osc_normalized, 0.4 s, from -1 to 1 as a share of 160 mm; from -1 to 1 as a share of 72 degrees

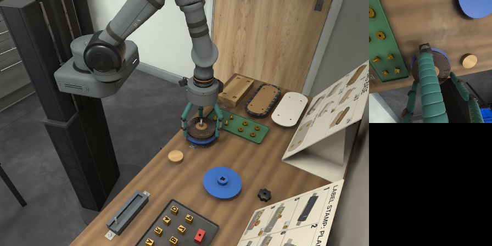R 456 -33 49, 0 -1 -100, 25 -97 1, 115. Base. Camera 598 -765 746, -20 72 -67, 96 26 -1

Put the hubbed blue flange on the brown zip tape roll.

[0.023, -0.046, 0.197, 0.000, 0.000, 0.000, -1.00, 0.000, 0.000, 0.000]
